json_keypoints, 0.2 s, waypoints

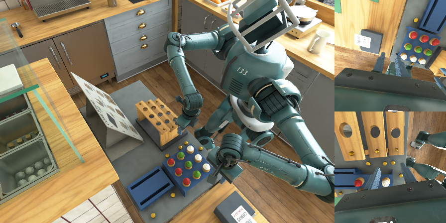R 366 102 136, 8 -13 -99, -84 -55 0, 55. L 328 390 217, 1 0 -100, 41 -91 0, 29. Base. Camera 574 653 966, -14 -62 -77, -97 24 -1
{"right": {"points": [355.5, 116.9, 254.8, 397.1, 122.4, 136.3, 334.2, 81.3, 136.1]}, "left": {"points": [326.8, 389.7, 336.6, 337.5, 367.4, 216.7, 317.7, 412.0, 216.5]}, "base": [0.0, 0.0, 0.000]}

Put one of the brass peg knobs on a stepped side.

{"right": {"points": [343.5, 125.4, 207.8, 385.2, 131.0, 89.3, 322.7, 89.4, 89.1]}, "left": {"points": [326.9, 389.7, 336.7, 337.6, 367.3, 216.8, 317.8, 411.9, 216.6]}, "base": [0.1, 0.1, 0.000]}
